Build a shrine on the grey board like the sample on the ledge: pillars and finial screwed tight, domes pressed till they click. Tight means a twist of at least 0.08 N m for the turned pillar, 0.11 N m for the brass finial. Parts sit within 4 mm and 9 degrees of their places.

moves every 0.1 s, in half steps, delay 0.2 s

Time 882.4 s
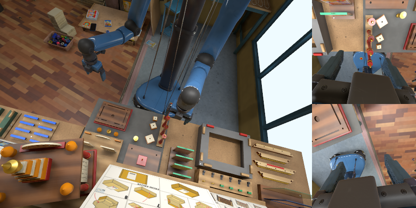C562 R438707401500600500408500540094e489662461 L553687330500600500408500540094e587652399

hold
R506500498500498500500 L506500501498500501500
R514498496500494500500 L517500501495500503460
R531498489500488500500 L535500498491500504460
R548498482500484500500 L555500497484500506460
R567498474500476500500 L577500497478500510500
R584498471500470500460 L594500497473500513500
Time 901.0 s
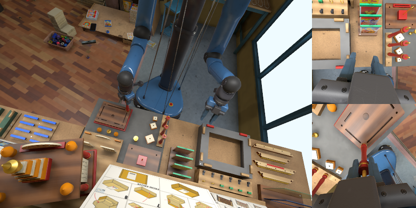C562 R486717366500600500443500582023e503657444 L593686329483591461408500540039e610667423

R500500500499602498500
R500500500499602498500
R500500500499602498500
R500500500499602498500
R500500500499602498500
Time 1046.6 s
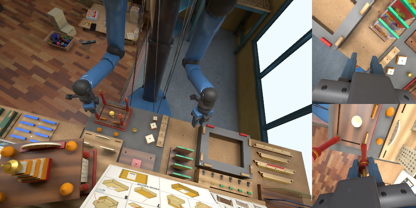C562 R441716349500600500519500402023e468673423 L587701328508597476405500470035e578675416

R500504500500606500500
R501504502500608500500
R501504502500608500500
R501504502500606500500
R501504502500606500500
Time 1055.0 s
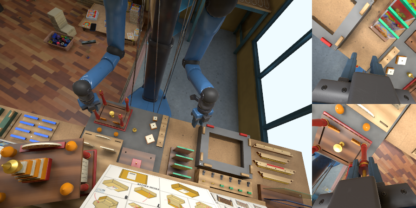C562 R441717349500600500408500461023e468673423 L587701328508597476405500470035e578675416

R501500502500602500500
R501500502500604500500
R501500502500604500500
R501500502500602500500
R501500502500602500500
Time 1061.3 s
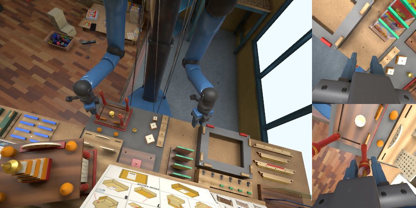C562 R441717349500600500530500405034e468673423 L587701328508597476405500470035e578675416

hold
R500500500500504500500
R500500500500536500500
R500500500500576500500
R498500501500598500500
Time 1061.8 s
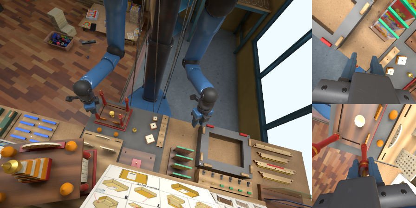C562 R441717349500600500525500403023e468673423 L587701328508597476405500470035e578675416

R498500501500602500500
R500500500500604500500
R500500500500604500500
R498500501500602500500
R499500503500602500500
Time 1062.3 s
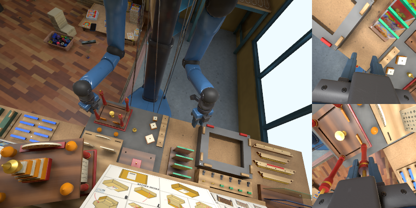C562 R441717349500600500437500422023e468673423 L587701328508597476405500470035e578675416

R499500503500604500500
R499500503500604500500
R501500502500604500500
R501500502500602500500
R501500502500602500500
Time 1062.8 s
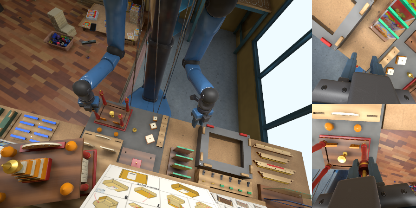C562 R441717349500600500400500509023e468673423 L587701328508597476405500470035e578675416

R501500502500604500500
R501500502500604500500
R501500502500602500500
R501500502500604500500
R501500502500604500500
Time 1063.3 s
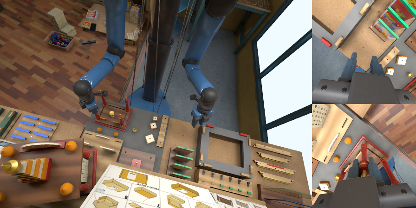C562 R441717349500600500453500588023e468673423 L586701328508597476405500470035e578675416

R501500502500602500500
R501500502500602500500
R501500502500604500500
R503500501500604500500
R503500501499604498500
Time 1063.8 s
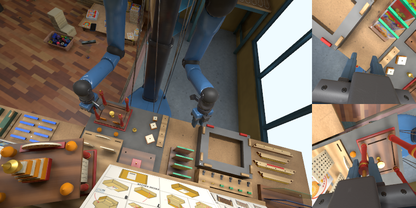C562 R441717349500600500538500592023e468673423 L586701328508597476405500470035e578675416

R500500500499602498500
R500500500500590500500
R502500499500576500500
R500500500500556500500
R500500500499538498500
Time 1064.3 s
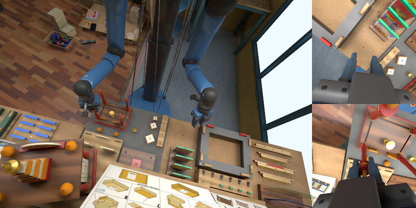C562 R441717349500600500599500516023e468673423 L587701328508597476405500470035e578675416

R500500500499520498500
R502500499500506500500
hold
R500500500
R500500500500500500511
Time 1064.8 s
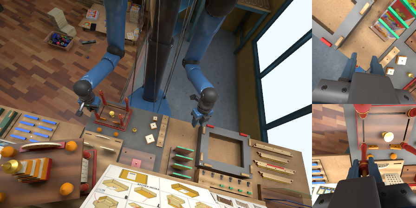C562 R441717349500600500600500491023e468673423 L587701328508597476405500470035e578675416

hold
hold
hold
R500500500500496500500
R500500500500464500500
R500498500500422500500
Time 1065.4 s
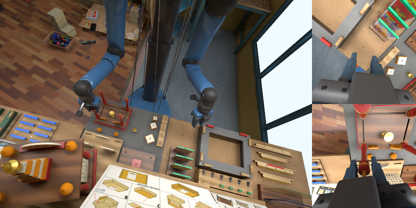C562 R441717349500600500600500491034e468673423 L587701328508597476405500470035e578675416

R500498500500398500500
R500500500500394500500
R500500500500394500500
R500500500500394500500
R500500500500394500500
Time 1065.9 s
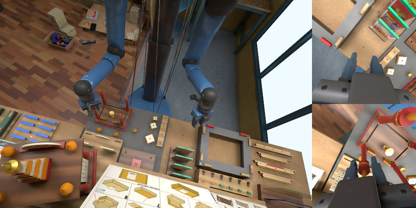C562 R441717349500600500587500549034e468673423 L587701328508597476405500470035e578675416

R501500502500394500500
R501500502500394500500
R500498500500394500500
R500498500500394500500
R500500500500394500500
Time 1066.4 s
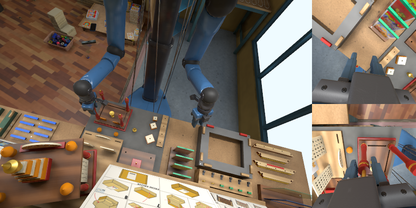C562 R441718349500600500494500600034e468673423 L587701328508597476405500470035e578675416

R498500501500396500500
R498500501500394500500
R500500500500394500500
R500500500500394500500
R500498500501394502500
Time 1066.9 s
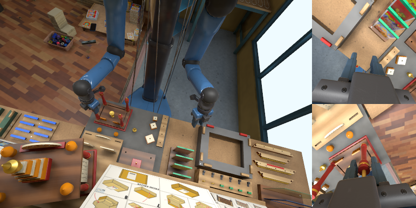C562 R441717349500600500412501548034e468673423 L587701328508597476405500470035e578675416

R500498500501396502500
R500500500500406500500
R500500500500422500500
R501500502500444500500
R501500502500464500500
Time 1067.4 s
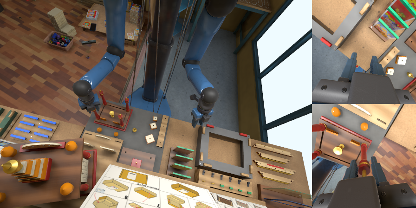C562 R441717349500600500411500454034e468673423 L587701328508597476405500470035e578675416

R500500500500480500500
hold
hold
R500498500500502500466
hold
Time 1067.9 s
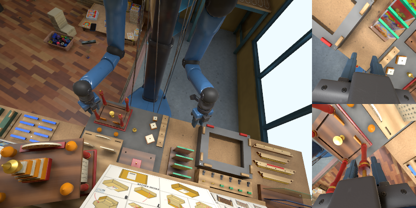C562 R441717349500600500430500429034e468673423 L587701328508597476405500470035e578675416

hold
hold
hold
hold
R500500500500502500500
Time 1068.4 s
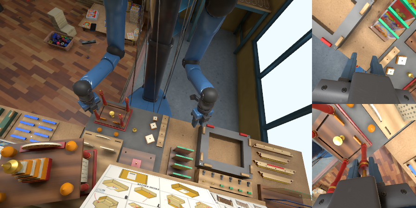C562 R441717349500600500429500429023e468673423 L587701328508597476405500470035e578675416

R500500500500534500500
R501500502500574500500
R501500502500596500500
R500500500500600500500
R500500500500602500500
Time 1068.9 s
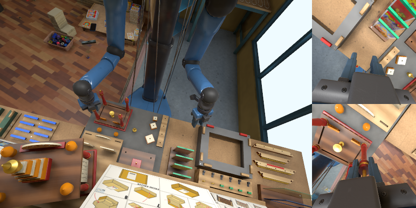C562 R441717349500600500412500452023e468673423 L587701328508597476405500470035e578675416

R500500500500602500500
R500500500500600500500
R500500500500600500500
R500500500500602500500
R501500502500602500500
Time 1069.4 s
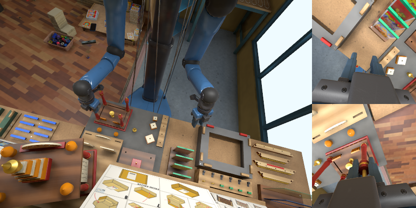C562 R441717349500600500410500544023e468673423 L587701328508597476405500470035e578675416

R501500502500600500500
R500500500500600500500
R500502500500602500500
R500502500500600500500
R501500502500580500500
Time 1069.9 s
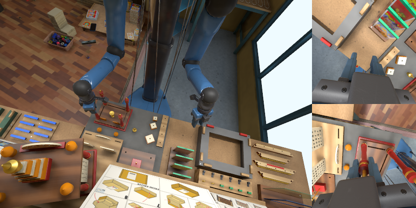C562 R441717349500600500495500600023e468673423 L587701328508597476405500470035e578675416

R501500502500556500500
R500500500500544500500
R500500500500542500500
R501500502500542500500
R501500502500542500500
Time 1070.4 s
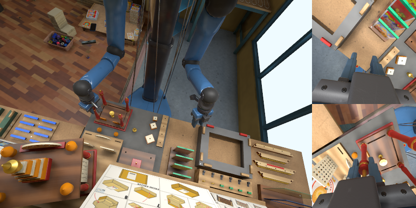C562 R441717349500600500551500586023e468673423 L586701328508597476405500470035e578675416

R500500500500542500500
R498500501500542500500
R499500503500542500500
R501500502500540500500
R500500500500528500500
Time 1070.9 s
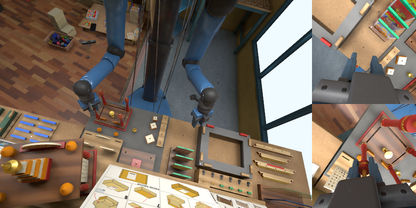C562 R441717349500600500582500557023e468673423 L587701328508597476405500470035e578675416

hold
hold
R500500500500502500513
hold
hold
hold
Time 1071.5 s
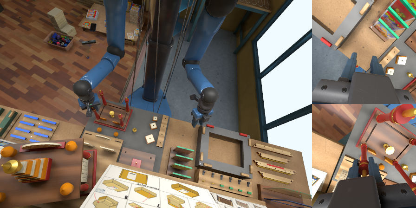C562 R441717349500600500590500543023e468673423 L587701328508597476405500470035e578675416

hold
hold
hold
R501490502
R501476502
R500466500
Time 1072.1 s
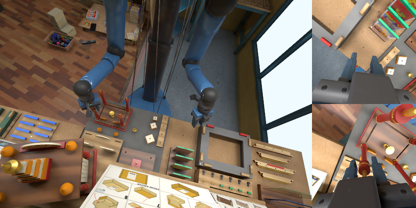C562 R441718349500600500591500542036e468673423 L587701328508597476405500470035e578675416

R499460498
R502466496499494498500
R506478494495488496500
R512486492491482494500
R519492489489478491500
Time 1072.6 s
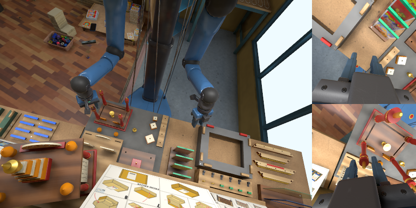C562 R441709349500600499590500544036e467673421 L587701328508597476405500470035e578675416

R526500485488474489500
R532506483488470489484
R539516483488468486500
R544526483490468485500
R548536485490468485500
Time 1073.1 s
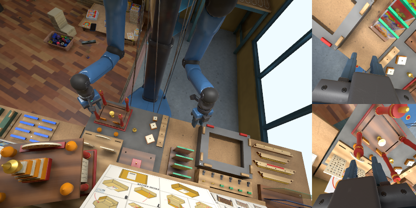C562 R446708346509599491580498561036e467673423 L587701328508597476405500470035e578675416

R550542486491468482500
R550546488491468482500
R551548490491468482500
R549554494492468481500
R544556497495468482500
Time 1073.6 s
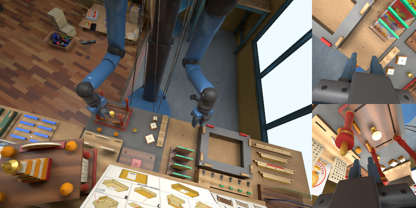C562 R460718341528595487554495584020e468674423 L587701328508597476405500470035e578675416

R534554501494472484500
R526548502496478486500
R514538503497486492500
R506526501498494497500
R501514502499498498500
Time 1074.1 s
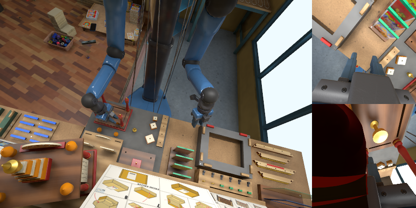C562 R471733340546589493528493596020e468673420 L587701328508597476405500470035e578675416

hold
hold
R501508502
R503518501
R502528499503500501500
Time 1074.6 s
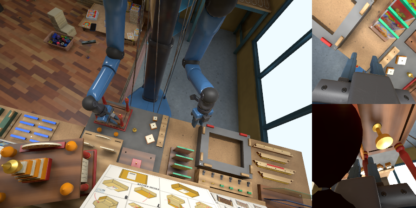C562 R472737340548588494525494597020e467673420 L587701328508597476405500470035e578675416

R500534500
R500528500
R500518500
R500508500
hold
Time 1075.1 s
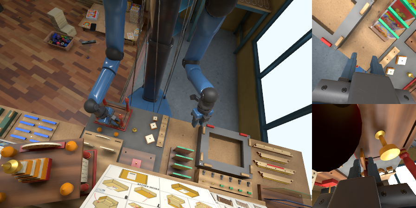C562 R472744341548588495525492597020e467672418 L587701328508597476405500470035e578675416

hold
R498500501500502500480
hold
R501500502500500500500
R501500502
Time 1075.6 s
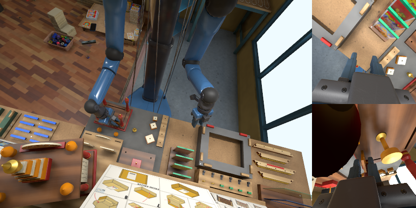C562 R472745340548588494525492596020e467672417 L587701328508597476405500470035e578675416

hold
hold
hold
hold
R498498501501498504500
R498496501499496510500
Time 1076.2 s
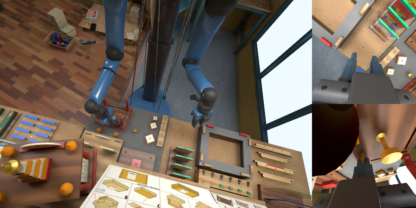C562 R472745341547588495525492597004e467672418 L587701328508597476405500470035e578675416

R500496500501496516500
R500496500503498522500
R498496501506498523500
R498498501506498523500
R497502499505500518500
